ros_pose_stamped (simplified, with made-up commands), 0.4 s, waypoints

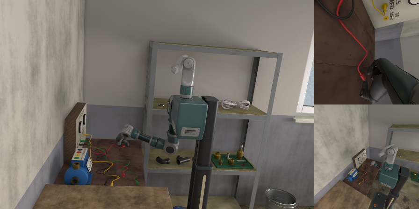R 376 -465 19, -39 -45 -80, 78 -63 -2, 12, tips 18 28 106, 17 66 108, 6 43 74, -10 41 66, -21 39 60. Base. Camera 414 1512 851, -13 -96 -24, -99 11 8
pose: {position: {x: 0.3757, y: -0.4655, z: 0.0195}, orientation: {x: 0.855, y: 0.413, z: -0.287, w: 0.127}}
gripper: {position: 0.0123}
thumb: {thumb_x: 0.0177, thumb_y: 0.0275, thumb_z: 0.1061}
index: {index_x: 0.0173, index_y: 0.0665, index_z: 0.1078}
middle: {middle_x: 0.0061, middle_y: 0.0433, middle_z: 0.0739}
ring: {ring_x: -0.0099, ring_y: 0.0406, ring_z: 0.0655}
little: {little_x: -0.0214, little_y: 0.0390, little_z: 0.0596}
base: {forward: 0.0000, left: 0.0000, turn_left: 0.000}

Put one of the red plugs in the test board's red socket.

pose: {position: {x: 0.3813, y: -0.4645, z: 0.0109}, orientation: {x: 0.850, y: 0.423, z: -0.283, w: 0.133}}
gripper: {position: 0.0126}
thumb: {thumb_x: 0.0178, thumb_y: 0.0275, thumb_z: 0.1061}
index: {index_x: 0.0172, index_y: 0.0666, index_z: 0.1073}
middle: {middle_x: 0.0058, middle_y: 0.0439, middle_z: 0.0732}
ring: {ring_x: -0.0099, ring_y: 0.0406, ring_z: 0.0653}
little: {little_x: -0.0209, little_y: 0.0391, little_z: 0.0590}
